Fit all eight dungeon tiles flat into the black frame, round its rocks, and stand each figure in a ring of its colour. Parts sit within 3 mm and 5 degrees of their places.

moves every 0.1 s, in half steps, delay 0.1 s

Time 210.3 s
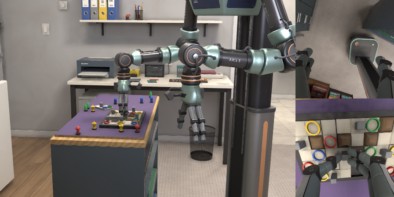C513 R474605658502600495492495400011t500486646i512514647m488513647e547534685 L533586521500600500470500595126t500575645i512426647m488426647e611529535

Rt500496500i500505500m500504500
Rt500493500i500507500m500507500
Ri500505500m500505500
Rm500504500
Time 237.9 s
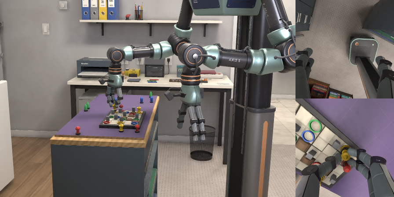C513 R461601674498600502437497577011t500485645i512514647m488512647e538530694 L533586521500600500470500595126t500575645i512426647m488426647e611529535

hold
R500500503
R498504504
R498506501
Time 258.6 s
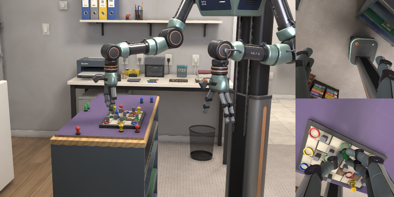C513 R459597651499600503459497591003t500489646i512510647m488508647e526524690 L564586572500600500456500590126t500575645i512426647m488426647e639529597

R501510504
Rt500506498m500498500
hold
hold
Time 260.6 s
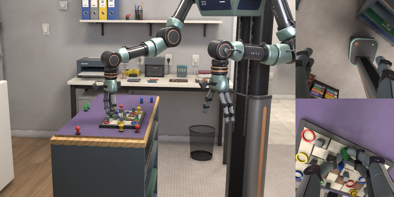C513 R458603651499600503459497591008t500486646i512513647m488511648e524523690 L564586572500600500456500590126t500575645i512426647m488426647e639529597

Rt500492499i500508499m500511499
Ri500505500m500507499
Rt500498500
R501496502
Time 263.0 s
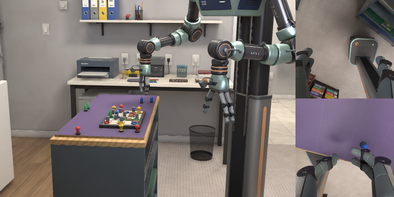C513 R497596731499600503473496596026t500478645i512521647m488521646e560517770 L564586573500600500456500590126t500575645i512426647m488426647e639529597

R541524583
R528516556
R512508526500502500500
R505502509
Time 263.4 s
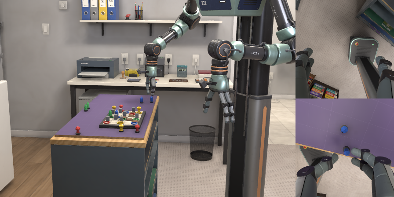C513 R505600746499600503475496597026t500478645i512521647m488521646e559501785 L564586573500600500456500590126t500575645i512426647m488426647e639529597

hold
hold
R502516499t500504500i500495500m500496500
R502534499502500499500m500495500
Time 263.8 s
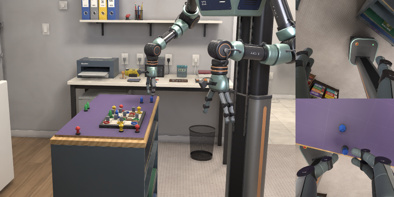C513 R505601747499600503476497597026t500478645i512521647m488521646e559500786 L564586572500600500456500590126t500575645i512426647m488426647e639529597

R503536497t500504500i500494500
R503524497t500504500i500494500m500495500
R503512500t500504500i500494500m500495500
Rt500504500i500494500m500495500
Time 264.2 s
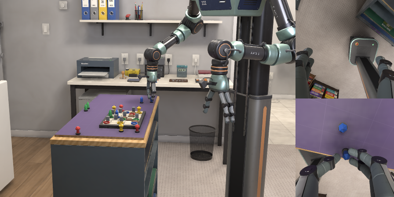C513 R505607746500600504476496597015t500483645i512514647m488516647e563507781 L564586572500600500456500590126t500575645i512426647m488426647e639529597

Rt500504500i500494500m500495500
R500498500t500504500i500494500m500495500
R500492500t500499500i500499499m500495500
R500484497t500502499i500497498m500498499
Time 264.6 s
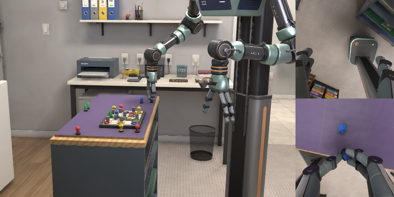C513 R505607747499600504476496597007t500486646i512509648m488511647e563507780 L564586573500600500456500590126t500575645i512426647m488426647e639529597

R499466493t500505498i500496498m500498498
R494450481500502500500t500505498i500498499m500500499
R480432451500506500500i500498499m500499499
R467428417500510500500
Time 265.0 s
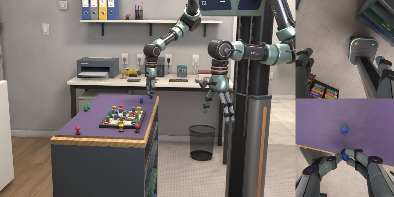C513 R504600744499600504477496597006t500487645i512509646m488510646e560503784 L564586573500600500456500590126t500575645i512426647m488426647e639529597

R459448395500514500500i500496499m500497499
R456476387500516500500
R454494378500516500500
R450498371500516500500
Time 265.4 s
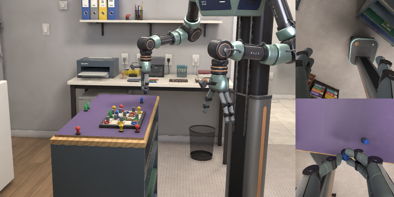C513 R495591723500600504487496599005t500487645i512509647m488510646e559517770 L564586573500600500456500590126t500575645i512426647m488426647e639529597

R449500366500518500500t500504499
R449500366500518500500
R449500369500518500500
R449498369500518500500
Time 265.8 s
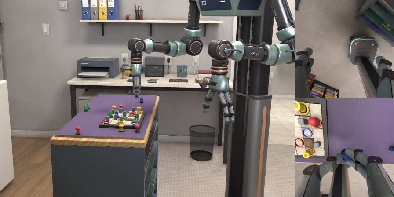C513 R485591696501600504499496600005t500487645i512509647m488510646e556535733 L564586572500600500456500590126t500575645i512426647m488426647e639529597

R454512384501516502500
R463530407500512503500
R481544445
R492546475498504501500
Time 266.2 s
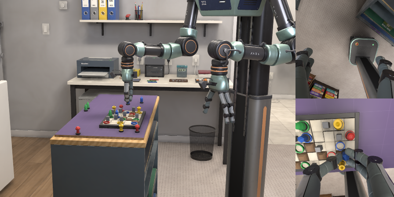C513 R476595673501600504509496599005t500488645i512509647m488510646e547534708 L564586572500600500456500590126t500575645i512426647m488426647e639529597

R500534497
R500514503
hold
R501500502
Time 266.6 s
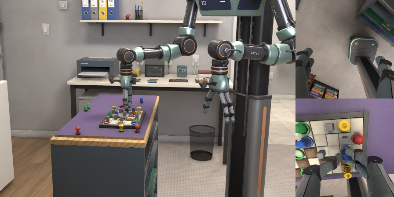C513 R475601672501600504510496599005t500488645i512509647m488510646e545534705 L564586572500600500456500590126t500575645i512426647m488426647e639529597

hold
R503500503
R501502507
R501506507
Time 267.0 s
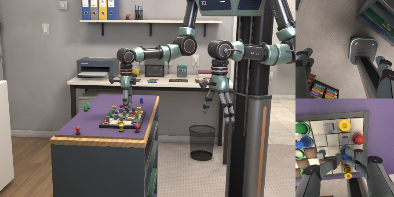C513 R475601672501600504510496599005t500488645i512509647m488510646e545534705 L564586572500600500456500590126t500575645i512426647m488426647e639529597

R501508504
R501508502
R500506500
R500504500
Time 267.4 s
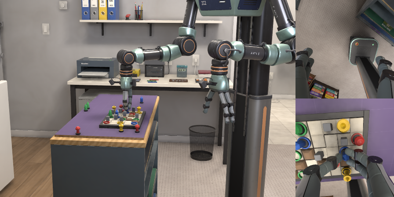C513 R475603672501600504510496599005t500488645i512509647m488510646e545534706 L564586572500600500456500590126t500575645i512426647m488426647e639529597

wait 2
Rt500502499i500498499m500499500
Rt500501500i500499500m500499500
Rt500499500i500501500m500501500
Rt500497500i500503500m500503500
Rt500496500i500504500m500504500
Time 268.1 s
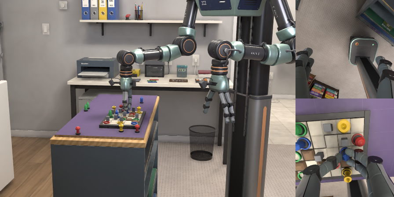C513 R475604672500600504510496599006t500487645i512509647m488510646e545534705 L564586572500600500456500590126t500575645i512426647m488426647e639529597

Rt500494500i500508500m500506500
Rt500494500i500511500m500509500
Rt500495500i500508500
hold
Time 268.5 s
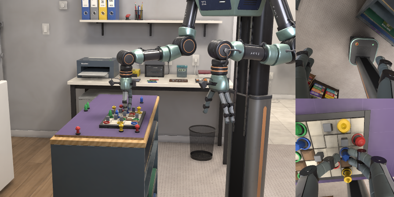C513 R475604672501600504510496599018t500481645i512516647m488516646e545534705 L564586572500600500456500590126t500575645i512426647m488426647e639529597

hold
R501496502
R500492503
R501482502
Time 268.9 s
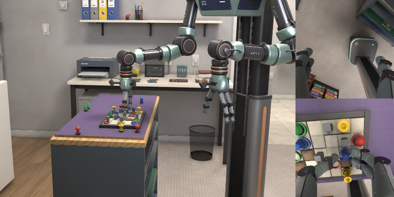C513 R475604672501600504510496599025t500478645i512521647m488521646e545534705 L564586572500600500456500590126t500575645i512426647m488426647e639529597

R503466503
R504456510
R508460533
R515474559500498500500
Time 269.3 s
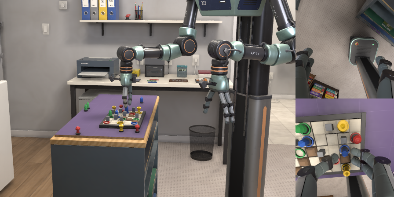C513 R475598673500600504510496599026t500478645i512521647m488521646e546534706 L564586572500600500456500590126t500575645i512426647m488426647e639529597

R523488589500496500500
R525496611500496500500
R526500618499496498500
R528500619499496498500
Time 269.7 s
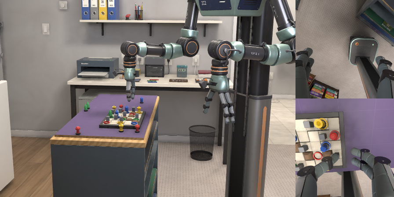C513 R479595689500600504508496600026t500478645i512521647m488521646e550536721 L564586572500600500456500590126t500575645i512426647m488426647e639529597

R528498619500496500500
R528500619500496500500
R528502617500496500500
R528508617500496500500
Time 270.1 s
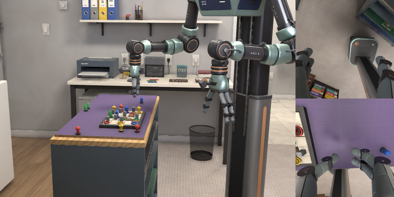C513 R484595713500600504505496600026t500478645i512521647m488521646e553530749 L564586572500600500456500590126t500575645i512426647m488426647e639529597

R528518614500496500500
R525528601500496500500
R519526579
R513518548
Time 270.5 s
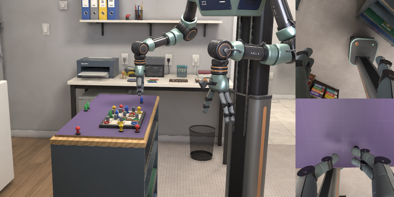C513 R490598736500600504502496600026t500478645i512521647m488521646e554514773 L564586573500600500456500590126t500575645i512426647m488426647e639529597

R507508523
R502502506500498500500
hold
R502498499500500500500
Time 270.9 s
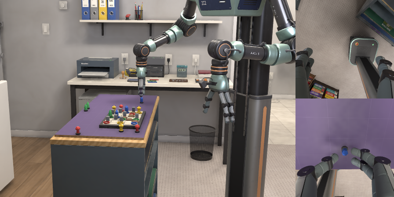C513 R491601743500600503502497600026t500478645i512521647m488521646e553510778 L564586572500600500456500590126t500575645i512426647m488426647e639529597

R503504497t500505500i500494499m500496500
R505520496
R505532496i500495500m500496500
R503528497t500505500i500496500m500496500
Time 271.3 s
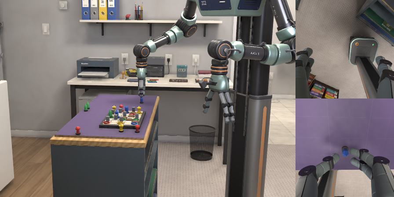C513 R491603742500600503502497600019t500482645i512517646m488519646e554512776 L564586573500600500456500590126t500575645i512426647m488426647e639529597

R502518499t500505500i500496500m500496500
R501510502i500495500m500496500
Rt500505500i500495500m500496500
R502500499t500505500i500495500m500496500
